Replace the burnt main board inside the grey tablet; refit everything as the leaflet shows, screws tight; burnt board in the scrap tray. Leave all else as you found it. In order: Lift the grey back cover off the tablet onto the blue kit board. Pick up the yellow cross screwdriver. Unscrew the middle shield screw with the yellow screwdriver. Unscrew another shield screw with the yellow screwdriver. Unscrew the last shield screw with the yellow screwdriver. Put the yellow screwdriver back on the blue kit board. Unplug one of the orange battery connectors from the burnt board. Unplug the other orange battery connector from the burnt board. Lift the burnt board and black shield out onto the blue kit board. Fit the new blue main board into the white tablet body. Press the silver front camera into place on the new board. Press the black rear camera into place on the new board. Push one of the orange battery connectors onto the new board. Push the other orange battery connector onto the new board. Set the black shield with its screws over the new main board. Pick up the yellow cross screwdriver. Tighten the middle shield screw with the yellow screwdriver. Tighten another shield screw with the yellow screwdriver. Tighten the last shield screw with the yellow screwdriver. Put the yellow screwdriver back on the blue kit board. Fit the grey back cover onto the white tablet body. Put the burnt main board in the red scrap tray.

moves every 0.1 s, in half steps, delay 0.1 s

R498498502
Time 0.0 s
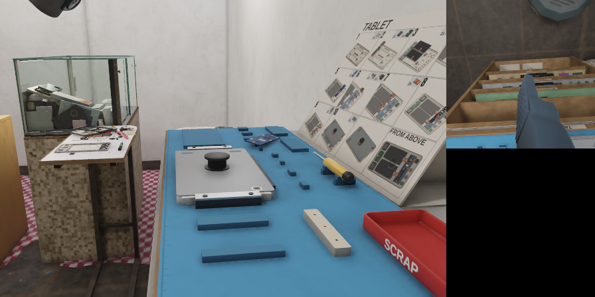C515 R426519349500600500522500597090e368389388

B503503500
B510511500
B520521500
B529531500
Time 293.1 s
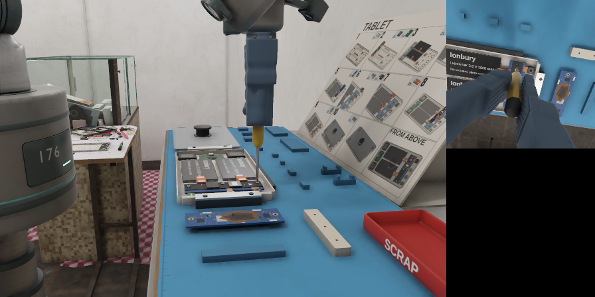C515 R506525366500600500492500400012e437409406

hold
R498504502500502498500
hold
hold
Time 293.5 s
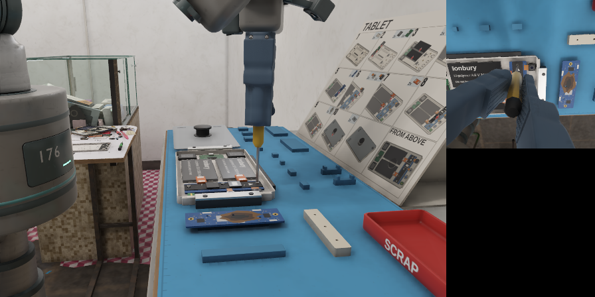C515 R506525366500600500480500402013e437409406

R498496502
R498488502500496500500
R500488502500470500500
R500492502500438500500
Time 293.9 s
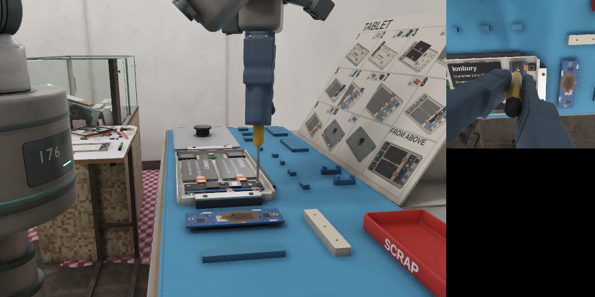C515 R506525366500600500481500402013e436408406

R502496504500408500500
R504496504500388498500
R504496506500380498500
R504496506500378498500
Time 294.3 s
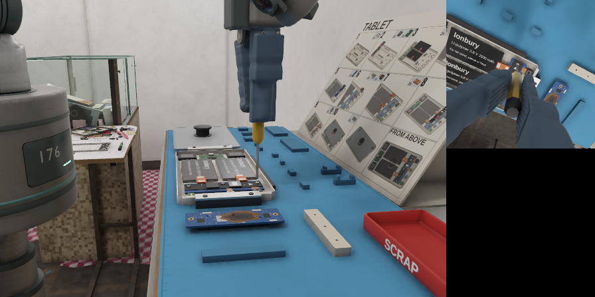C515 R507524366500600500541500409013e437409407

R503498508500378500500
R503498508500378500500
R501498510500378498500
R499496510500378498500
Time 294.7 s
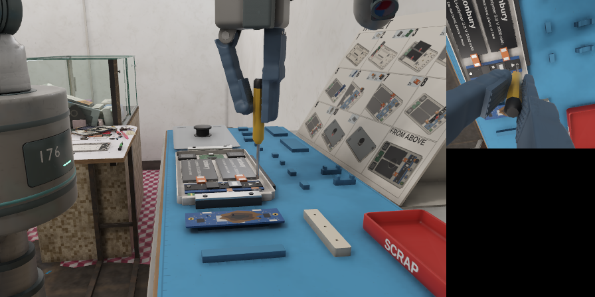C515 R508524367500600500597500475013e437409407

R495496510500378500500
R495496508500378500500
R494498506500378500500
R492498507500378500500
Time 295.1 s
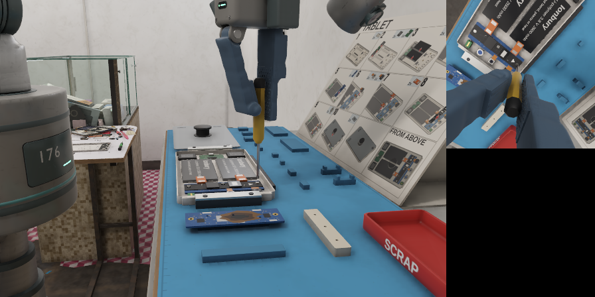C515 R508524369501600500580500560013e437408408

R492496505500378502500
R492496503500378502500
R492496503500378500500
R492498501500376500500
